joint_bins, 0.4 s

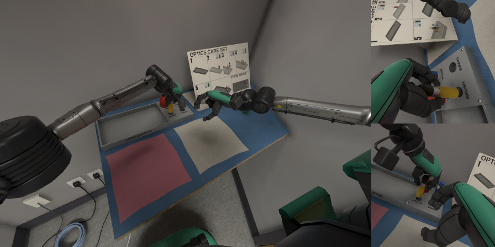R joints 92 94 -102 125 -110 17 -145, 478 -262 139, 25 41 -87, 93 14 33, 45, tips 15 17 124, 23 77 126, 6 76 126, -9 40 66, -21 39 59. L joints 84 -8 -83 51 54 -50 -6, 625 -179 106, 38 18 -91, -44 90 0, 16, tips 15 -30 124, 24 -63 126, 6 -59 124, -10 -42 59, -22 -40 53. Torso joints 259. Base. Head -23 40. Camera 126 -33 494, 63 -29 -71, -38 -92 4

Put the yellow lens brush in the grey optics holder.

128 128 128 128 129 128 127 119 128 128 128 128 128 128 128 128 128 128 128 128 128 128 128 126 122 129 114 131 134 120 4 128 128 128 128 128 128 128 128 128 128 128 128 128 128 128 128 128 128 128 128 128
